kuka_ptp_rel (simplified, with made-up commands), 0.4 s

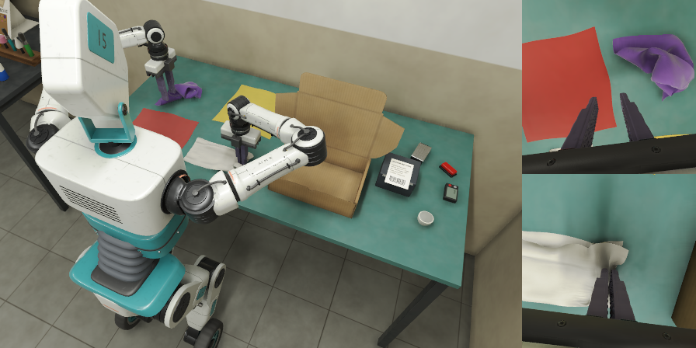R joints 104 42 -108 113 -84 78 -112, 415 -167 15, 1 0 -100, 0 -100 0, 4. L joints 107 34 -100 78 104 -92 -46, 541 209 113, 0 0 -100, 100 1 0, 39. Torso joints 258. Base. Camera -360 -579 1018, 58 25 -77, 40 -91 1

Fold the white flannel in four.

R: PTP_REL {A1 0.18, A2 -0.12, A3 0.17, A4 -0.03, A5 0.25, A6 0.20, A7 0.06}
R: GRIP(0.0)
